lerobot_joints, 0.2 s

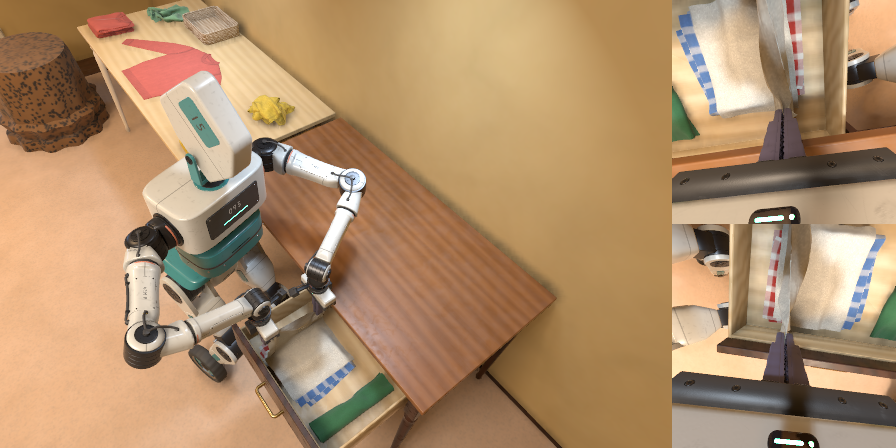R joints 99 41 -115 120 -92 68 4, 363 -149 794, -3 4 -100, 96 -28 -4, 2. L joints 89 18 -107 95 -92 74 -28, 421 48 764, -3 3 -100, -96 28 3, 2. Torso joints 304. Base. Camera 874 -540 2118, -36 53 -77, 80 59 3
{"right_j1.pos": 98.6, "right_j2.pos": 41.0, "right_j3.pos": -115.1, "right_j4.pos": 120.2, "right_j5.pos": -92.0, "right_j6.pos": 68.1, "right_j7.pos": 4.2, "right_grip.pos": 2, "left_j1.pos": 88.6, "left_j2.pos": 17.6, "left_j3.pos": -107.5, "left_j4.pos": 95.4, "left_j5.pos": -92.0, "left_j6.pos": 74.2, "left_j7.pos": -28.4, "left_grip.pos": 2, "t1.pos": 304.0, "forward.pos": 0.0, "left.pos": 0.0, "turn_left.pos": 0.0}

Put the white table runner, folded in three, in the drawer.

{"right_j1.pos": 97.1, "right_j2.pos": 40.2, "right_j3.pos": -116.5, "right_j4.pos": 116.4, "right_j5.pos": -92.8, "right_j6.pos": 66.2, "right_j7.pos": 1.5, "right_grip.pos": 4, "left_j1.pos": 86.8, "left_j2.pos": 15.7, "left_j3.pos": -107.9, "left_j4.pos": 90.4, "left_j5.pos": -92.3, "left_j6.pos": 73.2, "left_j7.pos": -31.1, "left_grip.pos": 0, "t1.pos": 304.9, "forward.pos": 0.0, "left.pos": 0.0, "turn_left.pos": 0.0}
